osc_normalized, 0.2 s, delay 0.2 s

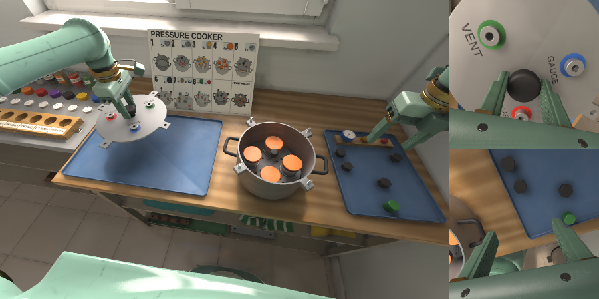R 483 -355 976, 0 0 -100, -11 -99 0, 71. L 551 380 926, 2 0 -100, -100 -7 -2, 39. Base. Head 8 54. Camera 158 11 1316, 58 8 -81, 14 -99 0

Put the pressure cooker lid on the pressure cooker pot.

[0.000, 0.000, 0.000, 0.000, 0.000, 0.000, -0.29, -0.044, -0.292, 0.049, -0.005, -0.004, 0.366, 0.47, 0.000, 0.000, 0.000, 0.000, 0.000]
